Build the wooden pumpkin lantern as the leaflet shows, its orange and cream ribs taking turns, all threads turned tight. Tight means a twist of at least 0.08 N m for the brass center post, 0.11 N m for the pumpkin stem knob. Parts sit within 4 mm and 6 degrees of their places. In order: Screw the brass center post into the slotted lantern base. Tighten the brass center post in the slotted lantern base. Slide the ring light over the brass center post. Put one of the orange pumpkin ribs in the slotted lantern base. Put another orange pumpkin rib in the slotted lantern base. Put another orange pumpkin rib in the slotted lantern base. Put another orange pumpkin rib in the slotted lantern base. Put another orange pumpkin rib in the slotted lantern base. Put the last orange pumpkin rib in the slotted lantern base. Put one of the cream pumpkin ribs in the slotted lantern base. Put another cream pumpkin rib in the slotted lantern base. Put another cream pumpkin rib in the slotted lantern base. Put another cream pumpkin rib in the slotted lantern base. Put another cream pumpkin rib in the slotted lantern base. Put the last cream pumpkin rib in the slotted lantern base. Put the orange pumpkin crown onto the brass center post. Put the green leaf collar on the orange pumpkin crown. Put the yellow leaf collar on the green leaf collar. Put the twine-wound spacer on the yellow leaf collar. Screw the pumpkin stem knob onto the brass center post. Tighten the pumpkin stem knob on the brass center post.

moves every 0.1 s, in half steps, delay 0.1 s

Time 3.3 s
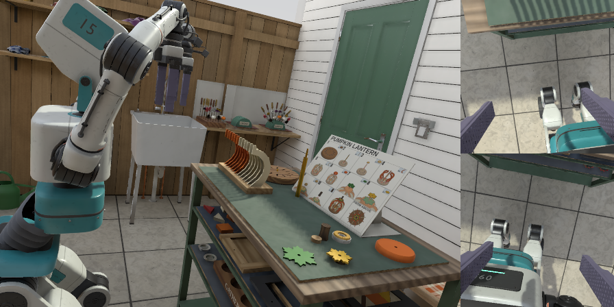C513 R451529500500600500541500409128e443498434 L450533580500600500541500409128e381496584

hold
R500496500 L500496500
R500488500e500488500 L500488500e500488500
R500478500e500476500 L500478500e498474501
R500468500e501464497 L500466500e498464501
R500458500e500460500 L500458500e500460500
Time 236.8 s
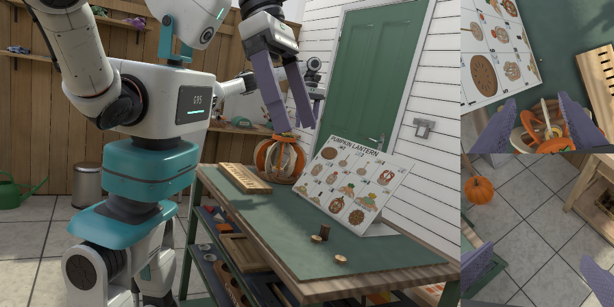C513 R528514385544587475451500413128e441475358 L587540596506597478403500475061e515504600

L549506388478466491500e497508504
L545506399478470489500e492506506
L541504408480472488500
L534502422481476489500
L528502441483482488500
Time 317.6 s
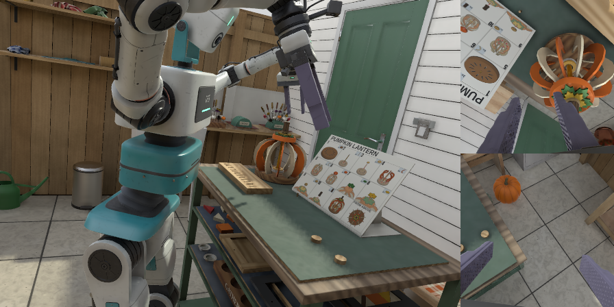C513 R548514415547587484468500405128e467475373 L574526604531591525410520539048e497499622

hold
hold
hold
hold
hold
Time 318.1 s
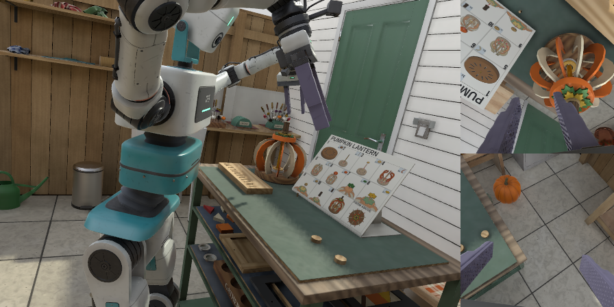C513 R548514415547587484468500405128e467475373 L574526604531592525410520539048e497499622

done
